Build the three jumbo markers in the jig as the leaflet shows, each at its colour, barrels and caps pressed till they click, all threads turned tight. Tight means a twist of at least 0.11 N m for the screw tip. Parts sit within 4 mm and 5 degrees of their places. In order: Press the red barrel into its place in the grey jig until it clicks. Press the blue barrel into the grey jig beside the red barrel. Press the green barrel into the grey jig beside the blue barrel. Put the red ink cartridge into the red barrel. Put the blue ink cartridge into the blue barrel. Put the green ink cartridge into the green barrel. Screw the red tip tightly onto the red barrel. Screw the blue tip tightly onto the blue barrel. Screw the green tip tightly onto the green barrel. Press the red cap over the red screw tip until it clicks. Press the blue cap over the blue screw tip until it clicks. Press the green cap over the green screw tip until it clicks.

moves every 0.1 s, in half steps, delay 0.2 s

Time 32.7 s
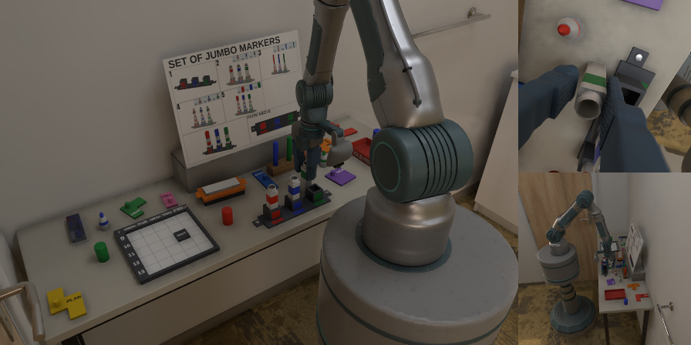C535 R534680508500600500561500421023e545528474

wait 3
R500488497
R500474497
R500452493
R504436485500502500500
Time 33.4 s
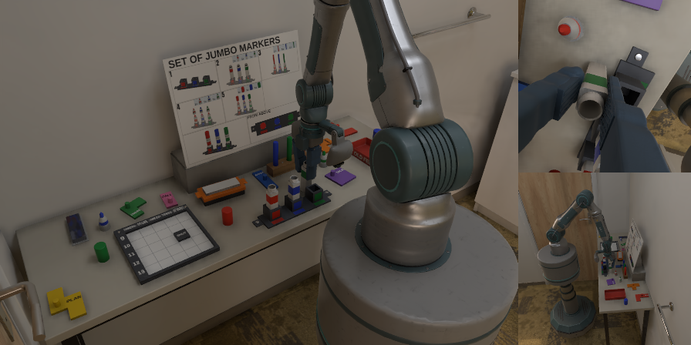C535 R534678508500600500561500421023e546526473

R513428467500508500500
R522434449498512499500
R522468449498512499500
R516502463498508499500
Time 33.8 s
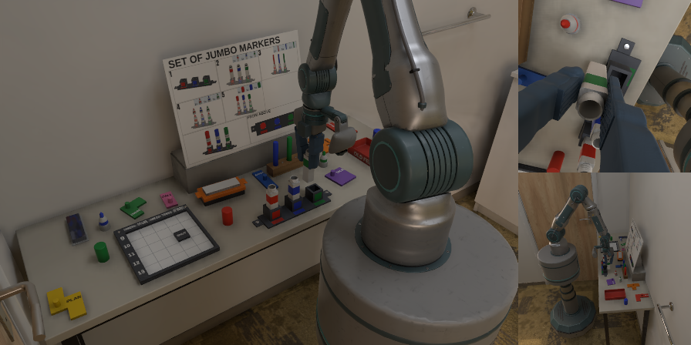C535 R536666502500600500557500418023e550516462

R508520481
R503516492
hold
R499500497
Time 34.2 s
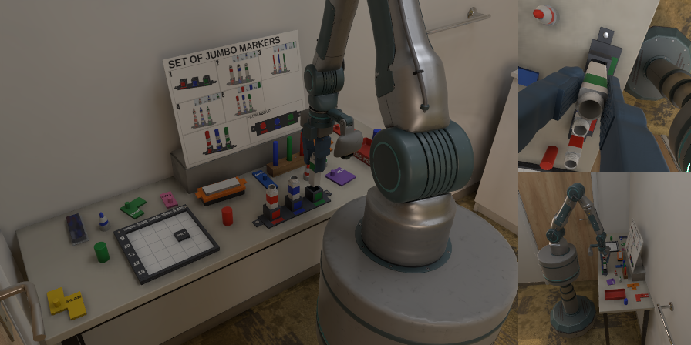C535 R538668498501600499555499416023e550516461

hold
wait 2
R501502498
R502506497
R500508496
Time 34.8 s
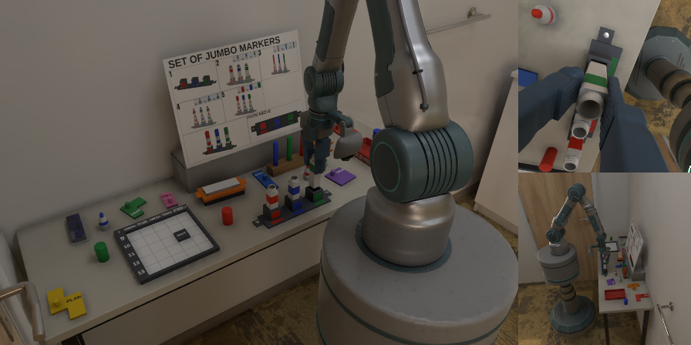C535 R538668497501600499555499416023e550517462

R500508496
R499510497
R501510498
R499510497
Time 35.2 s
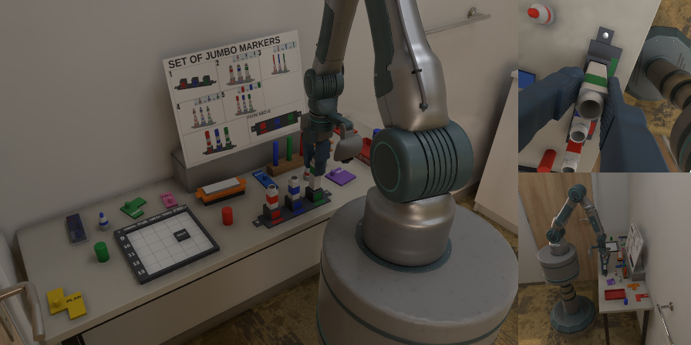C535 R538670497501600499555499416023e549518464

R499510497
R499510497
R501508498
R501508498
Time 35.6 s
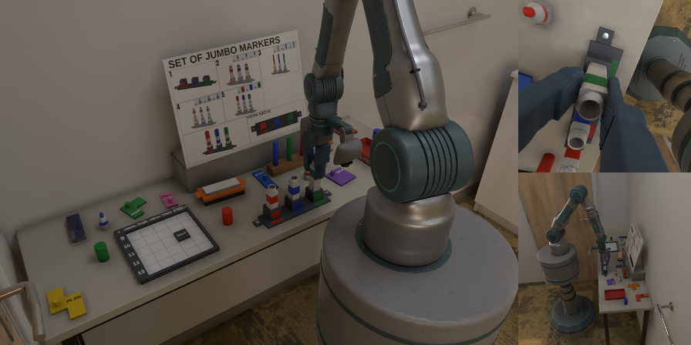C535 R538673497501600499555499416023e548520466

R499510497
R499512497
R499514497
R499512497
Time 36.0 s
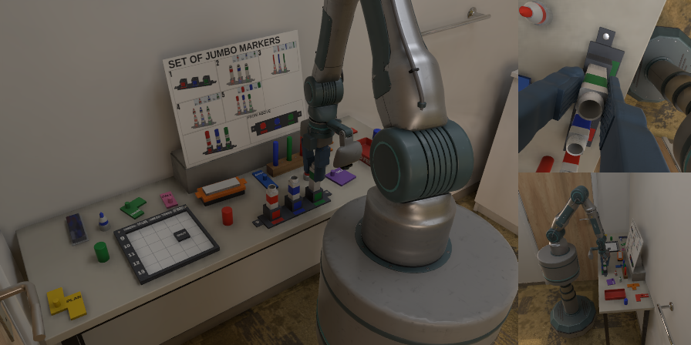C535 R538675497500600500555499416023e548521468

R499512497
R499516497
R499518497500500500500
R499518497
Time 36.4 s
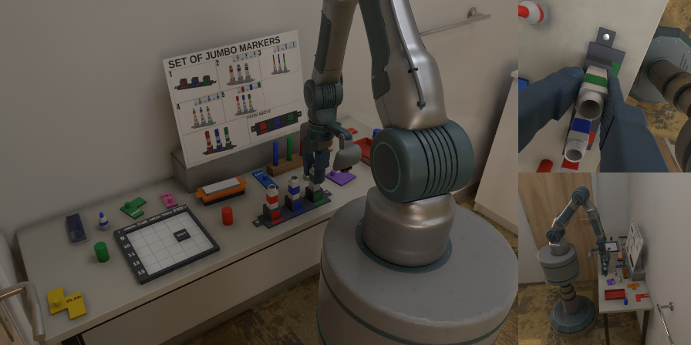C535 R538676497500600500555500416023e547522469

R500514496
R499512497
R499510497
R499512497
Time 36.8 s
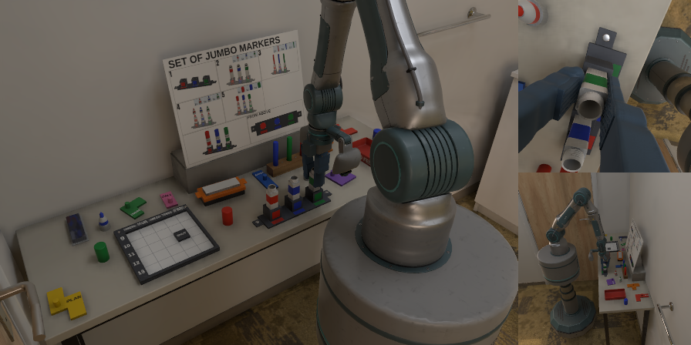C535 R538679497500600500554500416023e547524471

R499516497
R499498497500500500500
hold
hold
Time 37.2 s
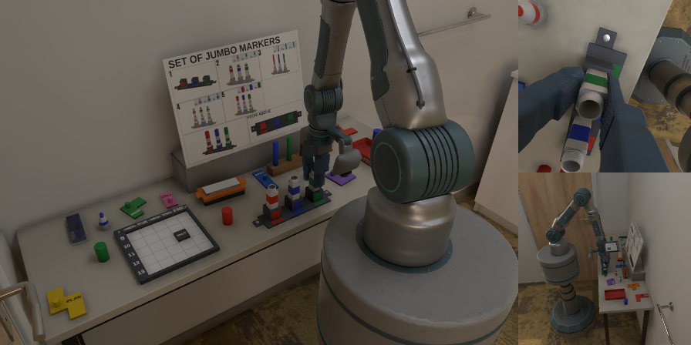C535 R538679497500600500554500416023e547524471

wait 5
R500496496
hold
hold
R499498497500500500512
hold
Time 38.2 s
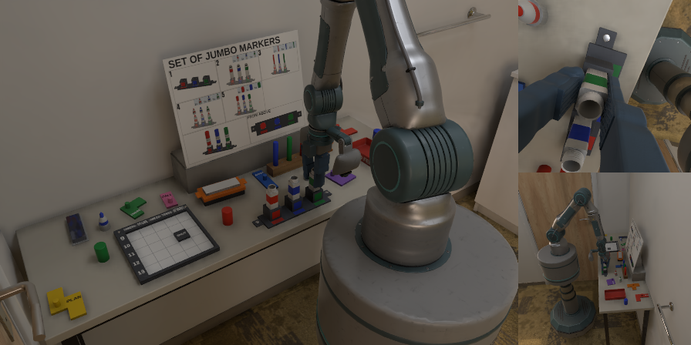C535 R538679497500600500554500416023e547524471

hold
R501498498
hold
hold
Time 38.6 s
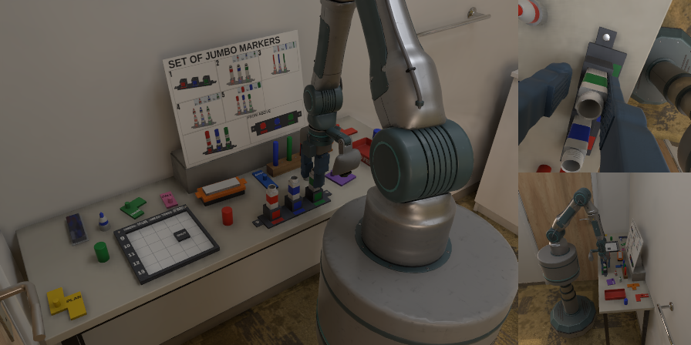C535 R538679497500600500554500416035e547524471

hold
R502488494
R503474492
R502448494
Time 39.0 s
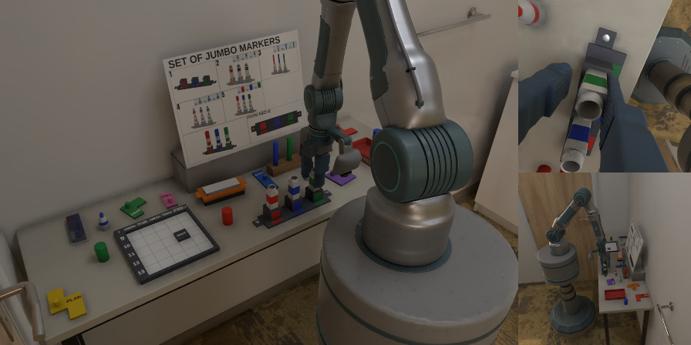C535 R538679497500600500554500416035e547524470

R502428501
R498416522
R495418549498500499494
R489442583
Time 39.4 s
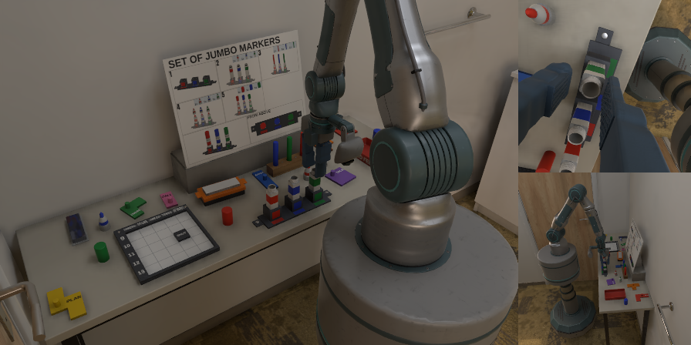C535 R539666498500600500554500416035e551515460

R487470606
R486488617
R486490617
R487488616502500501500
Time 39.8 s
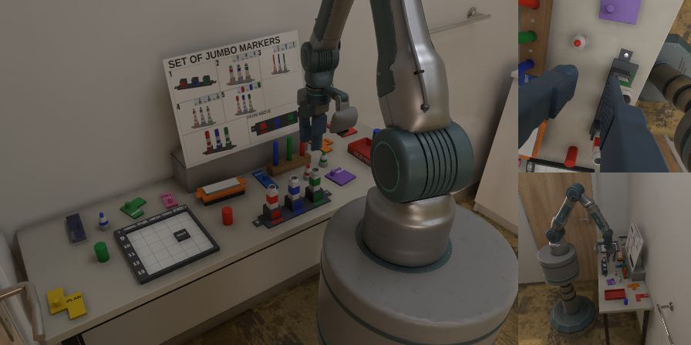C535 R536658518501600499555499416029e551518464

R488490611
R489508591
R490524563
R495530530
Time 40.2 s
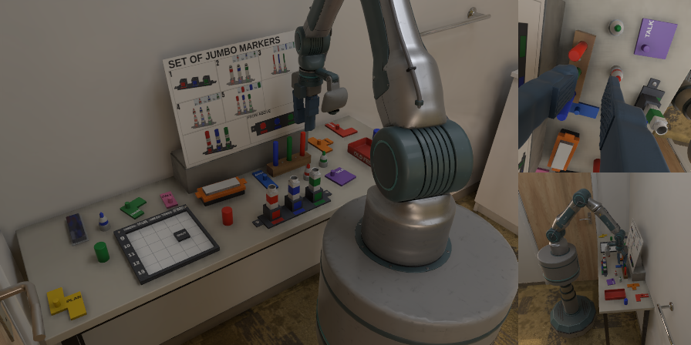C535 R533658542501600498555498416029e550527475

R499520509
R499510497
hold
hold
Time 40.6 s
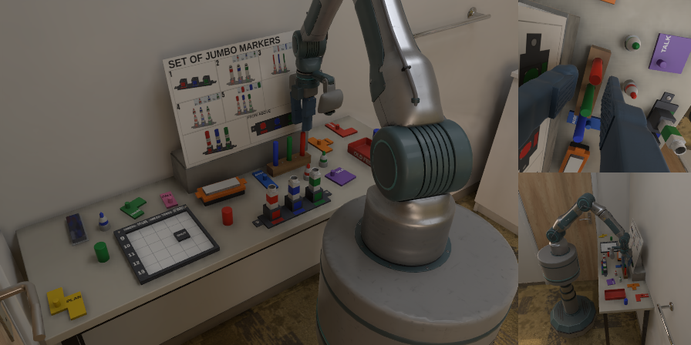C535 R533662545500600499555499416029e549531479

hold
R502504497
R502514497502500501500
R501528498
R497532501
